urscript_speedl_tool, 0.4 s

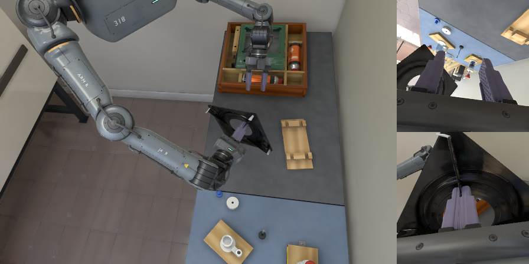R 44 872 518, 54 0 84, 77 39 -50, 1. L 113 980 765, -14 71 -70, 97 23 4, 52. Base. Camera 1262, -11 86 50, 99 13 0

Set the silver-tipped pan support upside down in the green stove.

speedl(in_tool([0.004, 0.002, 0.006, 0.02, 0.00, -0.03]), a=5) # right
rq_move(255) # right
speedl(in_tool([-0.177, -0.076, 0.111, 0.73, -0.63, 0.11]), a=5) # left
rq_move(114) # left
set_base([0.000, 0.000, 0.000])
